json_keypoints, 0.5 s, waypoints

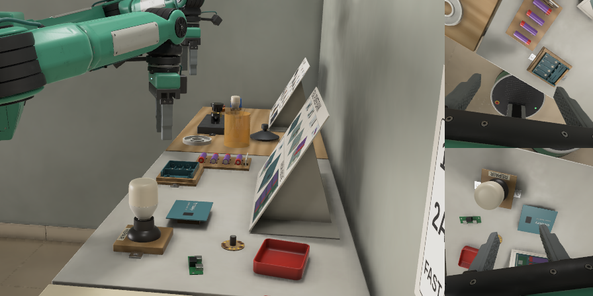R 444 -388 222, 0 0 -100, 1 100 0, 60. L 603 98 294, 0 0 -100, 0 -100 0, 110. Camera 265 -1423 460, 27 93 -25, 96 -28 2
{"right": {"points": [444.3, -388.6, 342.0, 443.2, -428.3, 221.9, 444.4, -348.2, 222.1]}, "left": {"points": [603.1, 98.0, 414.4, 602.9, 33.2, 294.3, 602.8, 163.2, 294.5]}}

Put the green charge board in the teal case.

{"right": {"points": [464.3, -474.0, 273.6, 460.5, -513.2, 153.4, 467.7, -434.0, 153.7]}, "left": {"points": [602.4, 123.9, 441.3, 602.3, 59.0, 321.2, 602.2, 189.0, 321.3]}}
